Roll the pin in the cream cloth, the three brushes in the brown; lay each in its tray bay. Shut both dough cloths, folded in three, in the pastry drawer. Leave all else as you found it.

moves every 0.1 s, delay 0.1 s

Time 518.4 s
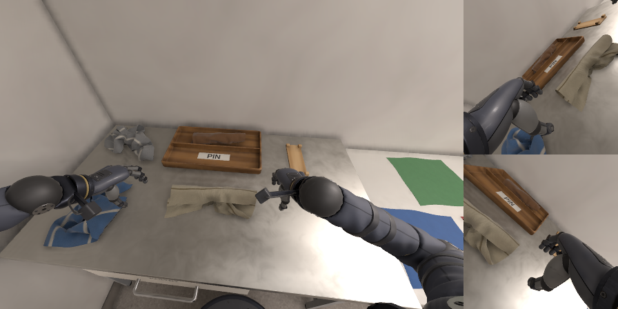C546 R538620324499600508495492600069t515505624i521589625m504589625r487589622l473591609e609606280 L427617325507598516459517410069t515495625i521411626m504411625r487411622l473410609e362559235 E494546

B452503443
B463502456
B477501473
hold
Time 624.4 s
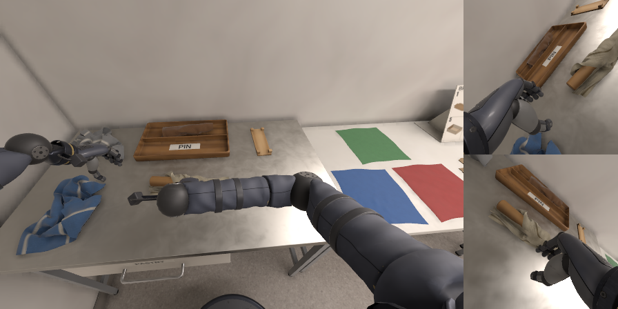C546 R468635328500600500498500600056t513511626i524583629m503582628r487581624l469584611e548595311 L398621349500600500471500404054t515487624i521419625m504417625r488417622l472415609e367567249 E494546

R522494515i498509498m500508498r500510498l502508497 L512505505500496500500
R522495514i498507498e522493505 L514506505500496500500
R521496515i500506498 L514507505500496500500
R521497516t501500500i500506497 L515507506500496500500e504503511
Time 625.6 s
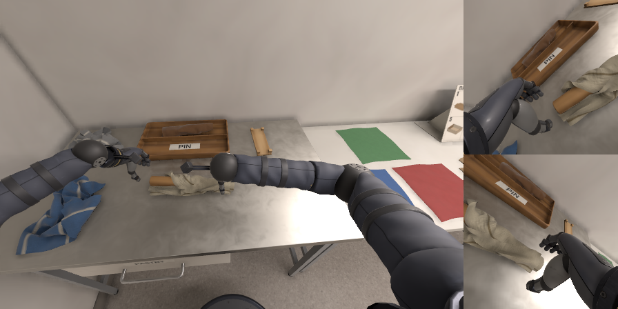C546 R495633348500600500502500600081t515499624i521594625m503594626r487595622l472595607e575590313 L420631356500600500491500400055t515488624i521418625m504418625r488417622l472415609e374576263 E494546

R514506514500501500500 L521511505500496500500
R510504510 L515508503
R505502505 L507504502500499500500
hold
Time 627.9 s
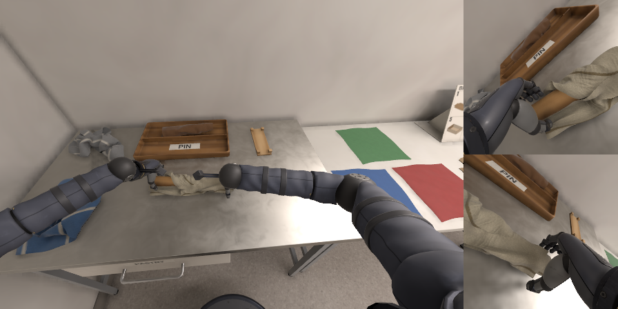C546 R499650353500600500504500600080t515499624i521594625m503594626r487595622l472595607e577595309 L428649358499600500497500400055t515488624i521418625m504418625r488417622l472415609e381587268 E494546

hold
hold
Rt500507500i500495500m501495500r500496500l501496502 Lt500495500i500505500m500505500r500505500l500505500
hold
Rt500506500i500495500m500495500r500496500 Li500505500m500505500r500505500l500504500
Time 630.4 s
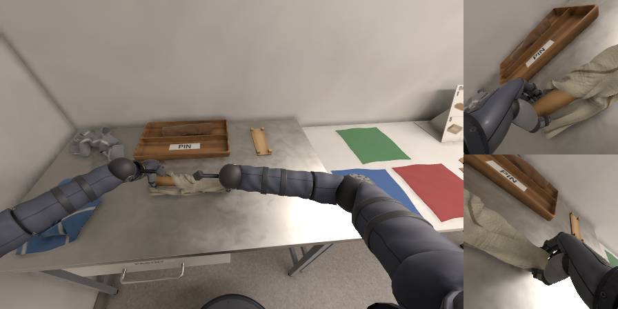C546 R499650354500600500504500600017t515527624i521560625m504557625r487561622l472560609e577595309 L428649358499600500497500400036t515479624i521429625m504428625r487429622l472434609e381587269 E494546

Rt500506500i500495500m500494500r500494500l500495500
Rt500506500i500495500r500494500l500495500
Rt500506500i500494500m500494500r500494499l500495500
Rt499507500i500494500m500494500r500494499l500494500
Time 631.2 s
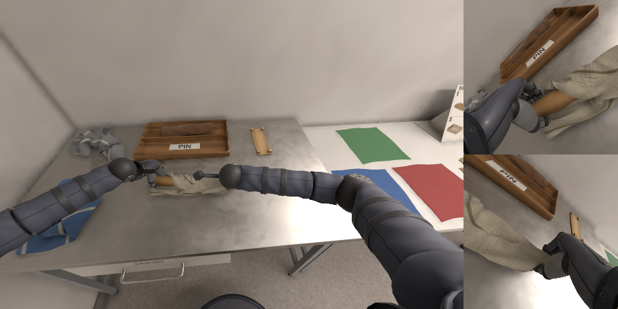C546 R499650354500600500504500600000t515535625i522552626m504549626r487547622l472549609e577595309 L428649358499600500497500400036t514480624i521429625m504428625r487429622l472434609e381587268 E494546

Rt502521492i498487495m501493496
Rt503531486i498482492m501490495
Rt504533484i498481491m501490494
Rt504533485
hold
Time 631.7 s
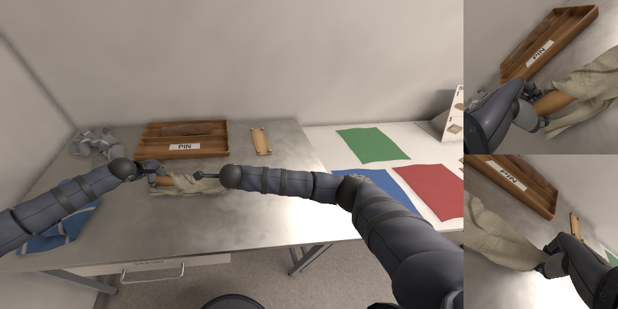C546 R499650354500600500504500600000t514537625i520551626m502548626r487547622l472549609e577595309 L428649358499600500497500400036t514480624i521429625m504428625r487429622l472434609e381587268 E494546

hold
Rm503492496
hold
hold
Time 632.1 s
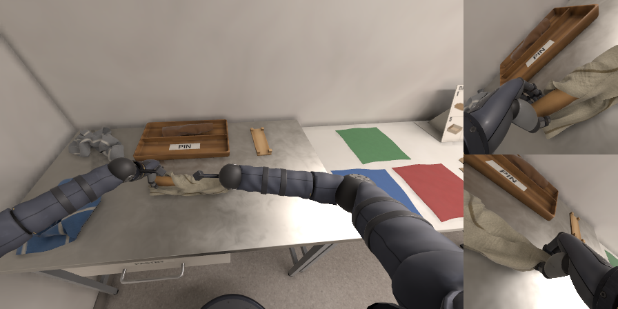C546 R499650354500600500504500600000t516538625i521552626m506548626r487547622l472549609e577595309 L428649358499600500497500400036t514480624i521429625m504428625r487429622l472434609e381587269 E494546

hold
hold
R502499500 L501498500
R504498500 L501497500
R508496500 L501495500500500499500
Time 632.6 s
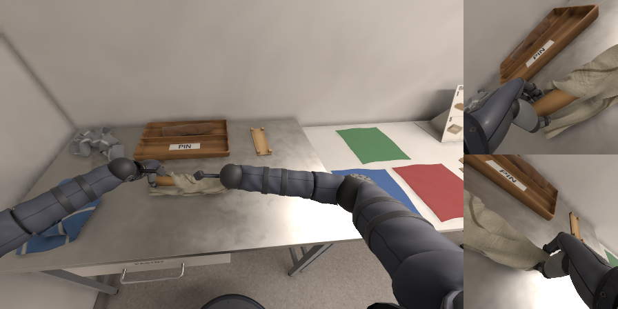C546 R500650353500600500504500600000t517538625i521552626m508548626r487547622l472549609e578595309 L428648358499600500497500400036t515480625i521429625m504428625r487429622l472434609e381587268 E494546

R511494500 L501493500
R512495500 L500494500
R512497500 L500496500
R511498499 L499496500
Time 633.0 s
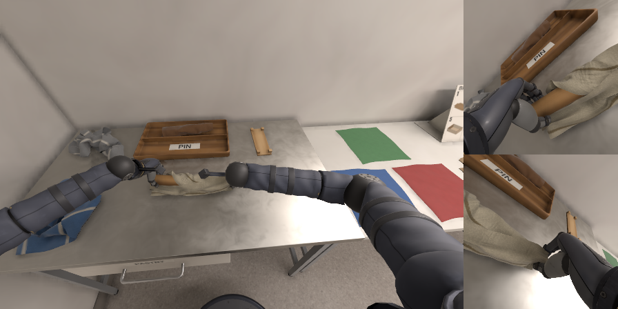C546 R504648354500600500504500600000t517538625i521552626m508548626r487547622l472549609e582594309 L428647358500600500497500400035t516480625i521429625m504429625r487430622l472434609e381586268 E494546

R512498499
R512498499
R512499500 L499499500
R512499500 L498499500
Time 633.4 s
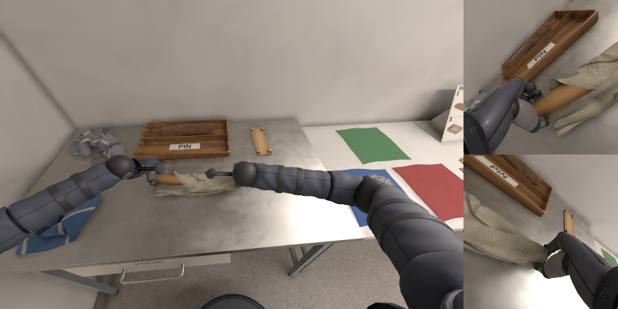C546 R509647353500600500504500600000t517538625i521552626m508548626r487547622l472549609e587593307 L428646358500600500497500400035t516480625i521429625m504429625r487430622l472434609e381586268 E494546

R512499499 L498498500
R513499499 L498498500
R512499499 L498499500e498496500
R510499499e509495498 L498499500
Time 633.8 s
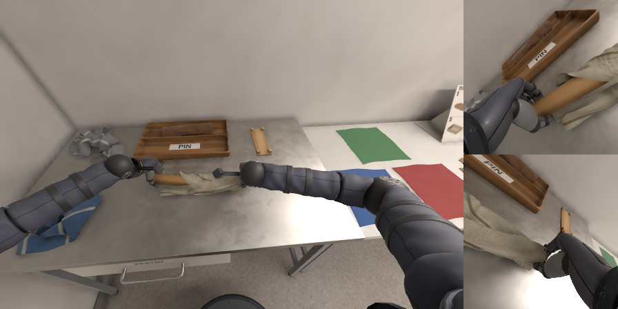C546 R515647353500600500504500600000t517538625i521552626m508548626r487547622l472549609e591592305 L427646358500600500497500400035t516480625i521429625m504429625r487430622l472434609e380585268 E494546

R507500500 L498499499
R504500501
R501500500500499499500
L500500500
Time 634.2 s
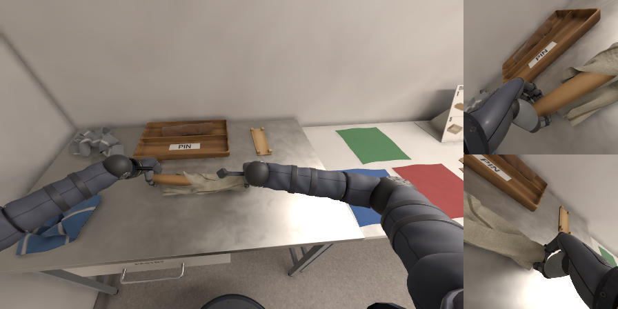C546 R517647353500600500503500600000t517538625i521552626m508548626r487547622l472549609e594591305 L426646358500600500497500400035t516480625i521429625m504429625r487430622l472434609e380584268 E494546

hold
hold
hold
R506499499 L499499500
R512499499 L498498500
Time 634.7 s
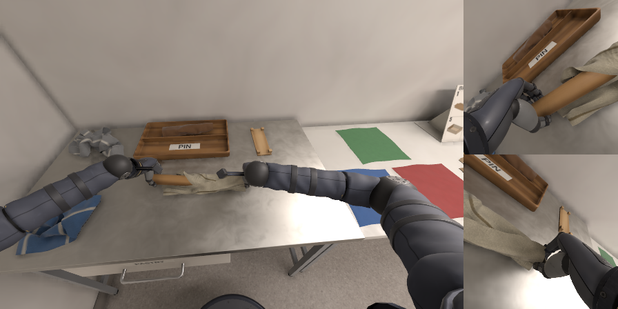C546 R517647353501600500503500600000t517538625i521552626m508548626r487547622l472549609e594591305 L426646358500600500497500400035t516480625i521429625m504429625r487430622l472434609e380584268 E494546

R519499500500499501500 L497498499
R524499500500498501500 L497498499
R527499500 L496499500
R527499500500499500500 L495499500
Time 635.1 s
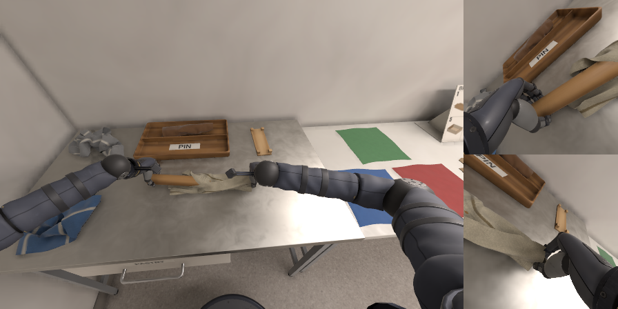C546 R525647353500600500501500600000t517538625i521552626m508548626r487547622l472549609e601589301 L425646358500600500497500400035t516480625i521429625m504429625r487430622l472434609e379584267 E494546

R526499501500498500500e521488489 L494498500
R526499501500498500500 L495498500
R526498501500498500500 L495499500
R526498501 L495499499
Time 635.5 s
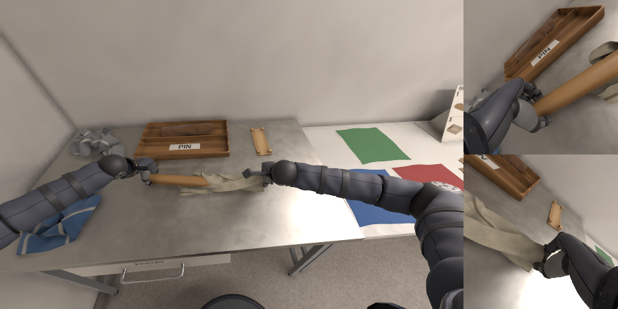C546 R536647354500600500499500600000t517538625i521552626m508548626r487547622l472549609e610585296 L423645358500600500497500400035t516480625i521429625m504429625r487430622l472434609e379583267 E494546

R526498502500498500500 L494499499t501467489m500511497r501504499l501501500
R526499502500497500500 L494499500
R526499502500497500500 L495500500
R526498502500496500500 L495499500
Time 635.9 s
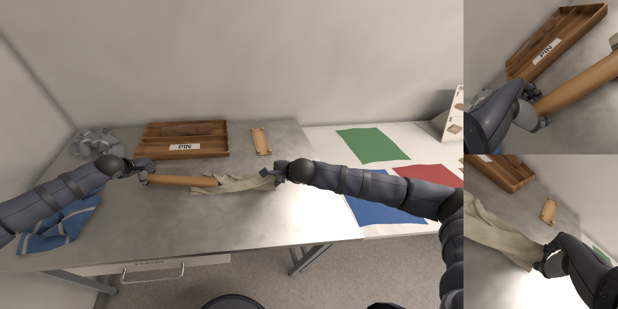C546 R548646355500600500496500600000t517538625i521552626m508548626r487547622l472549609e618581290 L420645358500600500497500400035t516480625i520429625m504429625r487430622l473435609e378583266 E494546

R526498503500495500500 L494499500
R526498504501495500500 L494499500
R526498504500495500500 L494499499
R525498504500496500500 L494499499
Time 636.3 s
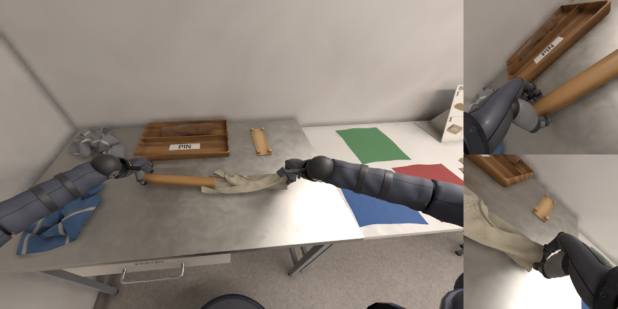C546 R559645356500600500489500599000t517538625i521552626m508548626r487547622l472549609e625576284 L418645359500600500497500400035t516480625i520429625m504429625r487430622l473435609e377582265 E494546

R520498504500497500500e508490492 L495499500
R514499502500497500500e506490495 L496499500
R507499501
hold
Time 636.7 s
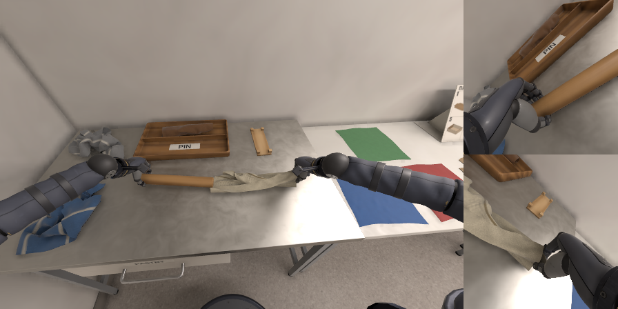C546 R568644357500600500483500599000t517538625i521552626m508548626r487547622l472549609e628572280 L415645358500600500497500400035t516480625i520429625m504429625r487430622l473435609e376582264 E494546

R501500500
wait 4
Lt500467490i500518495
hold
L501499500
hold
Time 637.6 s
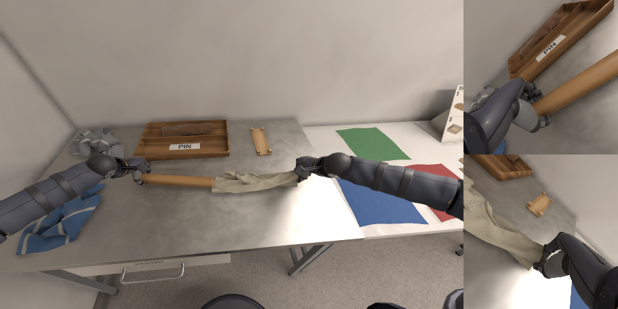C546 R569644358500600500483500599000t517538625i521552626m508548626r487547622l472549609e628571280 L415645358500600500497500400035t516480625i521429625m504429625r487430622l473435609e376582264 E494546

hold
L500499499
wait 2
L496496496499499498500
L493494491499499496500
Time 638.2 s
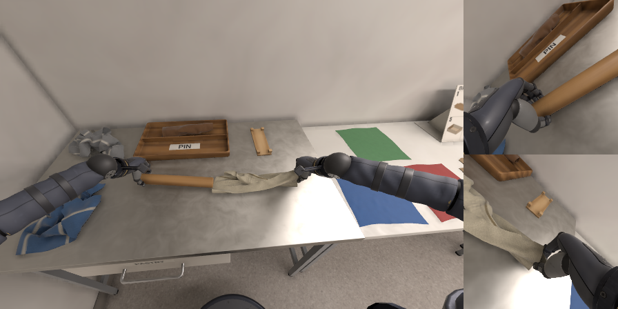C546 R569644358500600500483500599000t517538625i521552626m508548626r487547622l472549609e628571280 L415645358500600500497500400035t516480625i521429625m504429625r487430621l473435609e376582264 E494546

L495494485500498496500
L499496480500498497500
L505498478500498498500
L510499477500498499500
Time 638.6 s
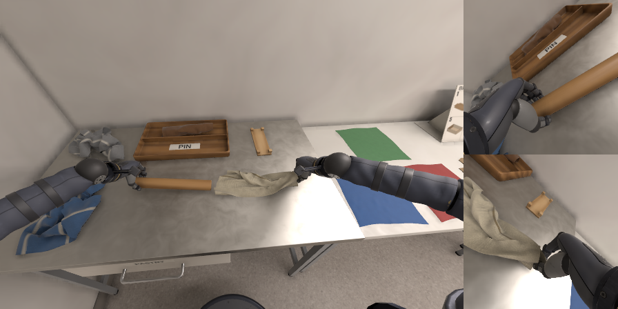C546 R569644358500600500483500599000t517538625i521552626m508548626r487547622l472549609e629571280 L414643351505600500500500400035t516480625i521429625m504429625r487430621l473435609e373579259 E494546

R500500500 L514499476499498499500
L516499477499498499500
L517499477500498499500t499467489r500502500
L516499477500498500500
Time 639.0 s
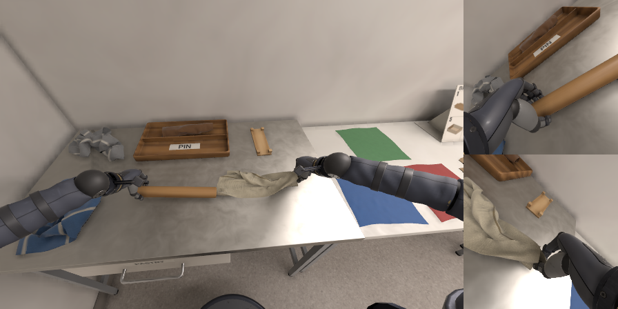C546 R569644358500600500483500599000t517538625i521552626m508548626r487547622l472549609e628571280 L420643341506600500504499400035t516480625i521429625m504429625r487430621l473435609e371579253 E494546

L516499478
L517500478500499500500e499499496
L518501477500498500500m501511497r501504499
L518501477499498500500
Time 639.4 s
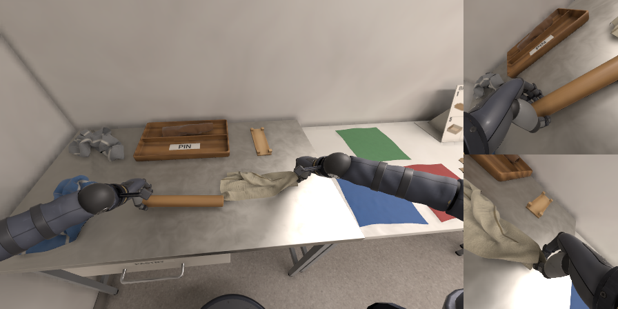C546 R569644358500600500483500599000t517538625i521552626m508548626r487547622l472549609e628571280 L428643331505600500507500400035t515480625i521429625m504429626r487429622l473435609e370579250 E494546

L518502479499499500500
L518502481500499500500
L518505484500499501500
L517507489499499502500
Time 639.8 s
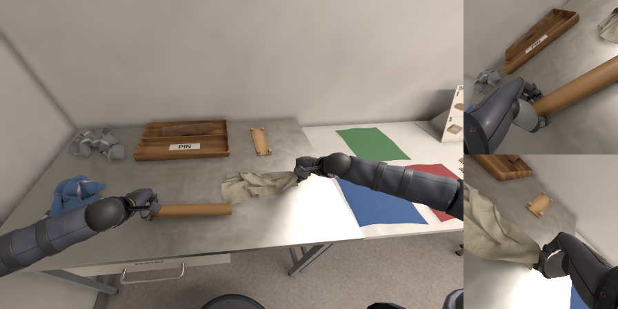C546 R569644358500600500483500599000t517538625i521552626m508548626r487547622l472549609e628571280 L435644322504600500509500400035t515480625i521429625m504429626r487429622l473435609e371582249 E494546

L513509493499500502500
L509510496499500502500t502467489
L504507498500500502500
hold
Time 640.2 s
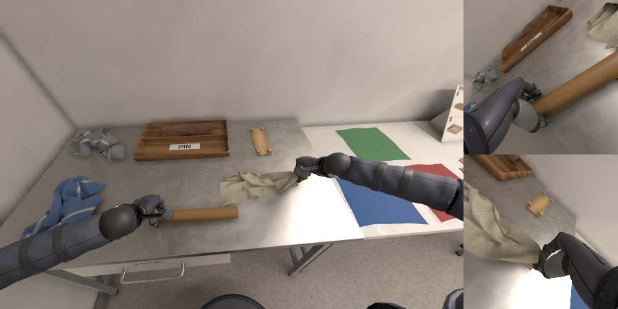C546 R568645358500600500483500599000t517538625i521552626m508548626r487547622l472549609e628571280 L440649319501600499510499401035t515479625i521429625m504429626r487429622l473435609e374587252 E494546

L500500500
hold
hold
L500501500
L500502501500500501500
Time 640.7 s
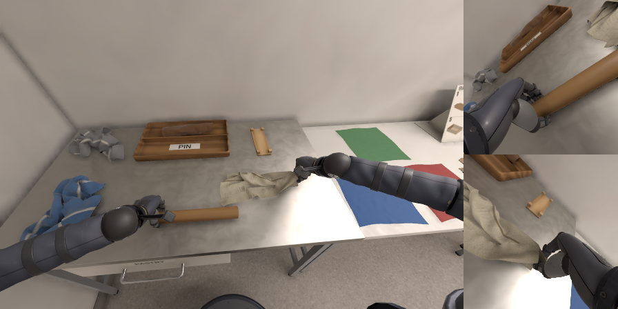C546 R568644358500600500483500599000t517538625i521552626m508548626r487547622l472549609e628571280 L440649320501600500510499401035t515479625i521429625m504429626r487429622l473435609e374588252 E494546

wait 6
L500501500
hold
Lt503467490m500512496
hold
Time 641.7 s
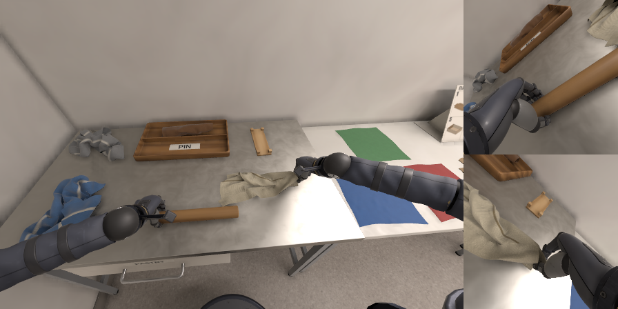C546 R568644358500600500483500599000t517538625i521552626m508548626r487547622l472549609e628571280 L440650320500600500510500401035t515479625i521429625m504429626r487429622l473435609e375589252 E494546

Lt502475493i499514497m500509497r500503499
Lt500491498i500505499m500503499r500501500
Lt499501500i500499500m500499500r500499500l500499500
Lt499502500i500498500m500498500r500497500l500497500
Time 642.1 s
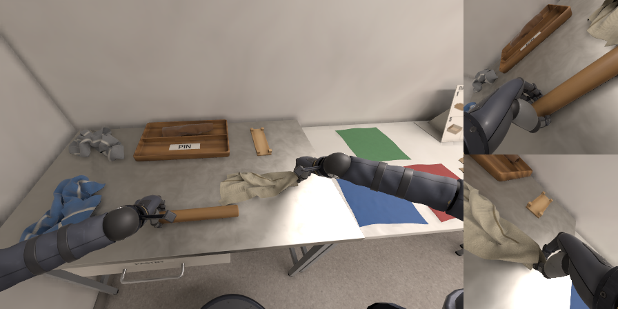C546 R568644358500600500483500599000t517538625i521552626m508548626r487547622l472549609e628571280 L440650320500600499510500401036t516480624i521429626m504429626r487429622l473435609e375589252 E494546

Lt499503500i500497500m500497500r500496500l500496500
Lt500503500i500496500m500496500r500495500l500495500
Lt500506500i500493500m500493500r501493500l500486500
Lt500504500i500495500m500495500
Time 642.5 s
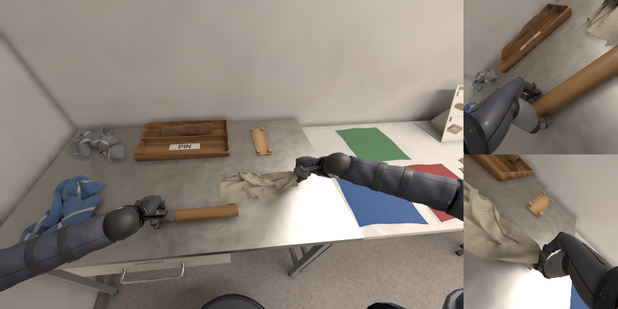C546 R568644358500600500483500599000t517538625i521552626m508548626r487547622l472549609e628571280 L440650320500600499510499401043t515483625i521425626m504425626r487425622l473431609e375589252 E494546

Lt500502500
hold
Lt500499500
hold
hold
Lm500500499
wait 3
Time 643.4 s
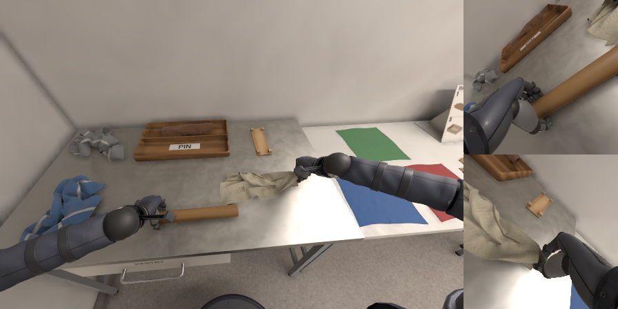C546 R568644358500600500483500599000t517538625i521552626m508548626r487547622l472549609e628571280 L440650320500600499510500401050t515486625i521421626m504420625r488420622l473418609e375589252 E494546

hold
L499498501501500500500
L499497501
L500495501
L500493501
L500492500
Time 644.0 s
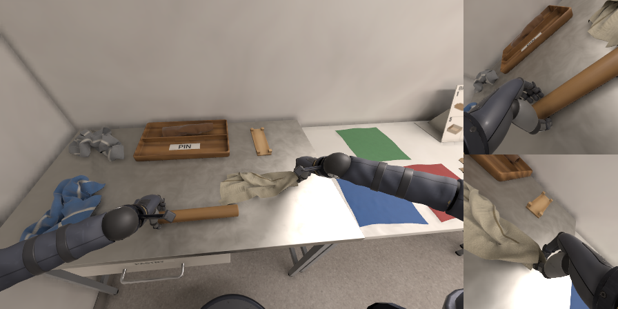C546 R568644358500600500483500599000t517538625i521552626m508548626r487547622l472549609e628571280 L440649320500600500510500401050t515486625i521421626m504420625r488420622l473418609e374588252 E494546

L500492500
L500492500
L499493500
L499493500
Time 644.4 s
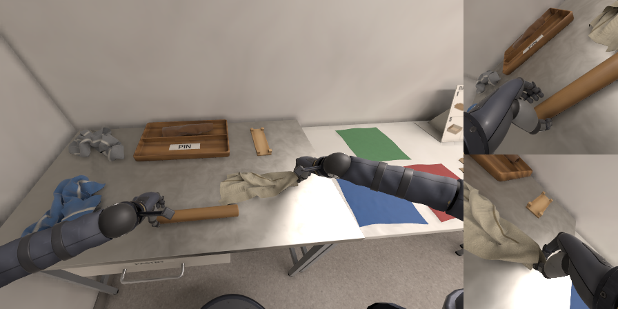C546 R568644358500600500483500599000t517538625i521552626m508548626r487547622l472549609e628571280 L440645320500600500510500401050t515486625i521421626m504420625r488420622l473418609e374587252 E494546

L500492500
L500491500
L500492500
L500494500e498495502
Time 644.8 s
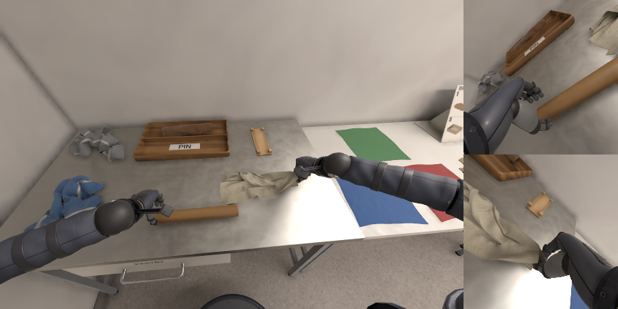C546 R568644358500600500483500599000t517538625i521552626m508548626r487547622l472549609e628571280 L440642321500600500510500401050t515486625i521421626m504420625r488420622l473418609e373586253 E494546

L500496500
L500497500
hold
hold
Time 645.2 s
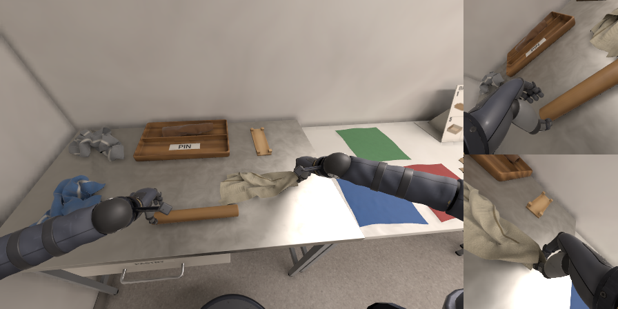C546 R568644358500600500483500599000t517538625i521552626m508548626r487547622l472549609e628571280 L440640321500600500510500401050t515486625i521421626m504420625r488420622l473418609e373584253 E494546

hold
L505495504500503500500
L510488510500506500500
L515483515500509500500
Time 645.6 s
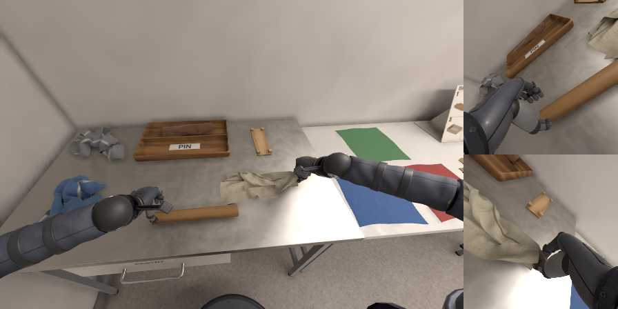C546 R569644358500600500483500599000t517538625i521552626m508548626r487547622l472549609e628571280 L441638322500600500507500400050t515486625i521421626m504420625r488420622l473418609e373584254 E494546

L519481518500511500500
L523485520500513500500
L525491519500513500500
L526496518500513500500
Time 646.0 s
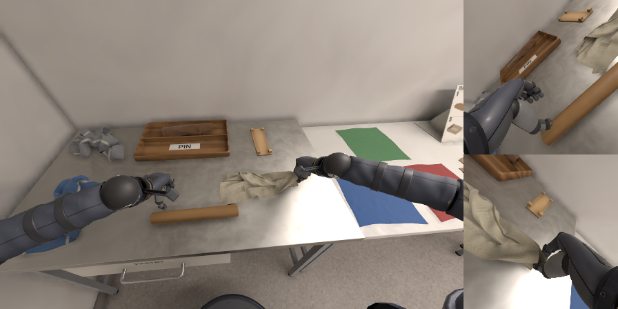C546 R568644358500600500483500599000t517538625i521552626m508548626r487547622l472549609e628571280 L450631330500600500489500401050t515486625i521421626m504420625r488420622l473418609e377585262 E494546

L526498518500514500500
L527498517500514499500e514500522
L529498516500514499500
L530499516501514500500
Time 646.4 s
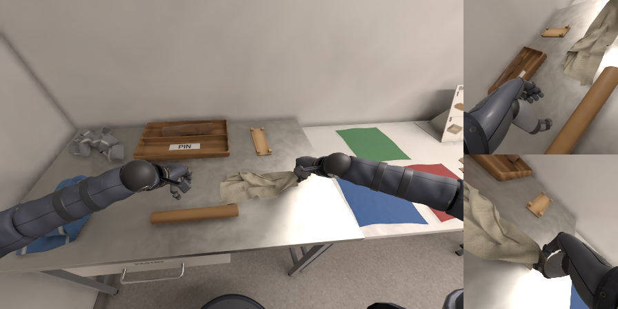C546 R568644358500600500483500599000t517538625i521552626m508548626r487547622l472549609e628571280 L462630338500600500469500405050t515486625i521421626m504420625r488420622l473418609e383586272 E494546

L530499515501513500500
L525499512500511500500
L519499508500508500500
L510500504
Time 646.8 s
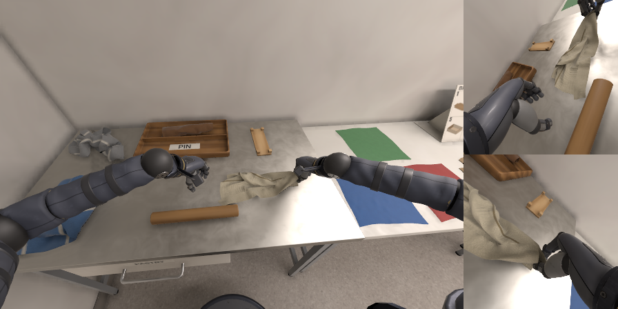C546 R568644358500600500483500599000t517538625i521552626m508548626r487547622l472549609e628571280 L474630344500600500452500412050t515486625i521421626m504420625r488420622l473418609e391587282 E494546

hold
hold
hold
R500496502501499500500 L498499500500499497500t500508500i500492500m500492500r500492500l500491499
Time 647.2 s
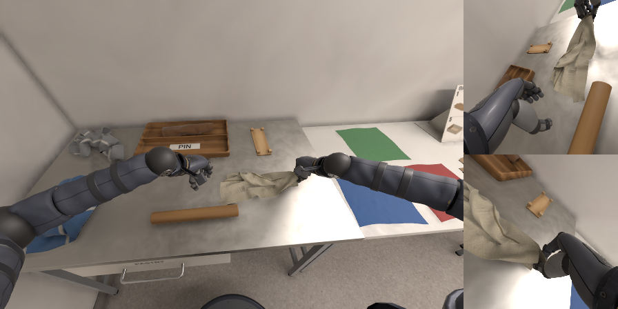C546 R568644358500600500483500599000t517538625i521552626m508548626r487547622l472549609e628571280 L476630344500600500450500413050t515486625i521421626m504420625r488420622l473418609e393587284 E494546

R500491504503499501500 L497498500500497494500t500510500i500490500m500490500r500490500
R499484506504499501500 L495497499500495491500
R498480507505498501500 L494496498501493488500
R497477508506498501500 L494495499501492487500l500499500
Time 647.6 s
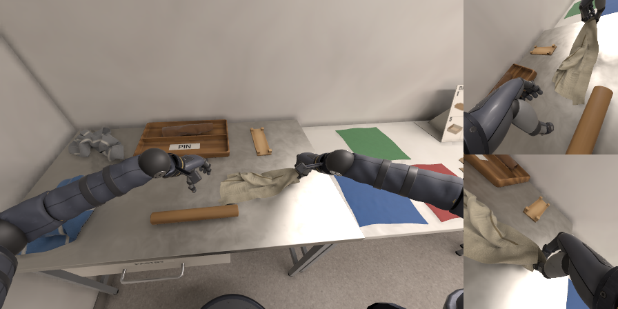C546 R568639360499600505481495598000t517538625i521552626m508548626r487547622l472549609e629570279 L475629344510599501456505411069t515495625i521411626m504411625r487410622l473410608e390588280 E494546

R497476508506498501500 L495496499500492487500
R497476507506498501500 L495496499500493487500
R497475507506498501500 L495496499501493487500
R497474506506497502500 L495496499501492488500
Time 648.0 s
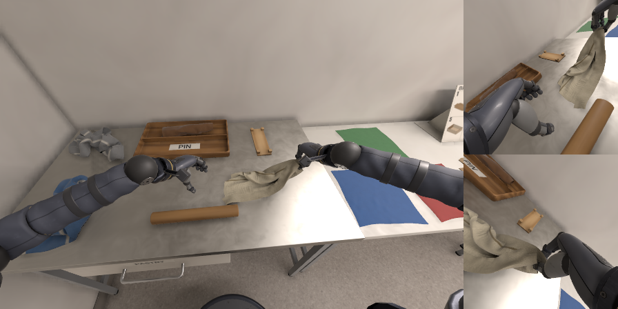C546 R567629364497599514478486597000t517538625i521552626m508548626r487547622l472549609e630568278 L473626344530595504468514406070t515496625i521411626m504411625r487410622l472409608e386590273 E494546

R495472505507497502500 L496497499500492488500e493502487
R493471505508497502500 L497496499500493488500e493502487
R491470504508496503500 L496497499500494489500
R487468504508496503500 L496497499500493489500
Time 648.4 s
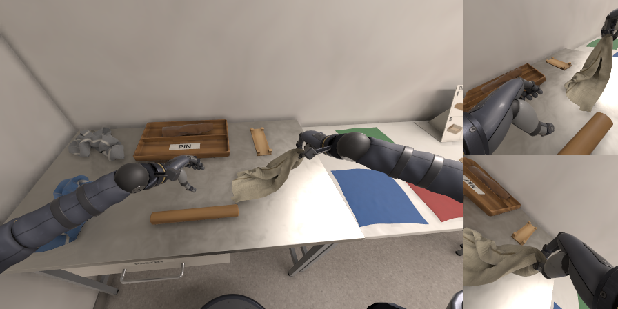C546 R564616367493597524474475593000t517538625i521552626m508548626r487547622l472549609e631566276 L472624344546588508482519403070t515496625i521411626m504411625r487410622l472409608e382592266 E494546

R485467504508496503500 L496497499501493489500
R482467503508496503500 L496497499501493488500
R481466503508496503500 L497497499500493488500
R480466503508496503500e497494507 L497497499500493489500
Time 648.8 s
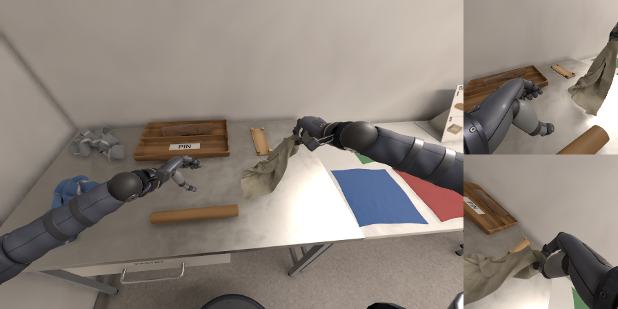C546 R557602369487593535470462588000t517538625i521552626m508548626r487547622l472549609e632564276 L471623344560579515496521402070t515496625i521411626m504411625r487410622l472409608e381595259 E494546

R480466502507496503500 L497497500500493489500
R480466501508496503500 L497497499500493488500
R479466501508496503500 L498497499501493488500
R480466500508496503500 L499498499501493489500
